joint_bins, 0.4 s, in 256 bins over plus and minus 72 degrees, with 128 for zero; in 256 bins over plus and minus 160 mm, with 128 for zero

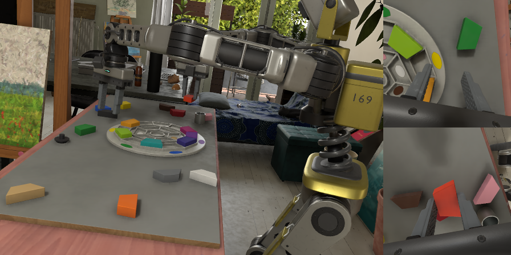R joints 100 34 -101 88 99 -85 -42, 495 -156 985, 0 0 -100, -100 -8 0, 33. L joints 98 26 -102 57 97 -87 -70, 591 227 985, 3 6 -100, 99 -16 2, 48. Torso joints 419. Base. Camera 0 1116 1266, 33 -90 -29, -92 -38 12

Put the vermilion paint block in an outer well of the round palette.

126 104 131 118 129 127 76 72 125 122 127 104 126 129 112 112 127 128 128 128
